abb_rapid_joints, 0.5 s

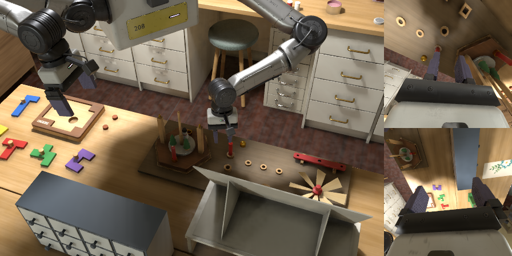R joints -7 122 16 127 -61 65 -2, 390 -343 525, 18 12 -98, 66 -75 3, 94. L joints 67 29 -108 118 -132 73 71, 369 68 140, 15 -7 -99, -46 -89 0, 34. Torso joints 731. Base. Camera 1169 -419 1149, -63 30 -72, 47 88 -5
T_ROB_R: MoveAbsJ [-6.6,122.1,15.7,126.6,-61.0,64.9,-1.9], vmax, fine, tool0;
T_ROB_R: g_MoveTo 94.0;
T_ROB_L: MoveAbsJ [67.0,29.4,-107.7,118.1,-131.6,72.7,71.3], vmax, fine, tool0;
T_ROB_L: g_MoveTo 34.2;
Set_torso [731.2];
Set_base [0.0,0.0,0.0];

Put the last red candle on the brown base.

T_ROB_R: MoveAbsJ [-6.7,122.1,15.7,126.7,-61.1,64.9,-1.8], vmax, fine, tool0;
T_ROB_L: MoveAbsJ [65.2,34.1,-112.0,117.0,-133.7,67.2,65.9], vmax, fine, tool0;
